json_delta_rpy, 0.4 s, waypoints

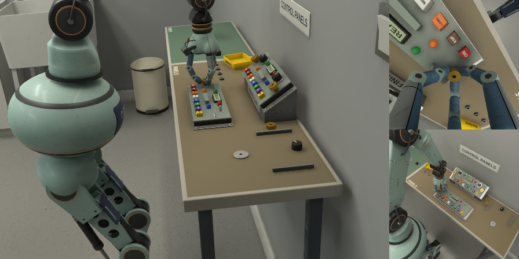R 343 38 40, 0 0 -100, -34 94 0, 18, tips 0 -17 146, 16 8 146, -14 9 146. Base. Camera 231 -1361 542, 4 90 -43, 99 -8 -7

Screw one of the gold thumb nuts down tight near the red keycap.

{"arm": {"position": {"x": 0.1, "y": -0.2, "z": 0.3}, "rotation": {"roll": 0.0, "pitch": 0.0, "yaw": -48.9}, "grip": 0.02, "thumb": {"thumb_x": 0.0, "thumb_y": 14.3, "thumb_z": -7.4}, "index": {"index_x": -19.7, "index_y": -10.4, "index_z": -11.3}, "middle": {"middle_x": 17.1, "middle_y": -11.3, "middle_z": -11.1}}}
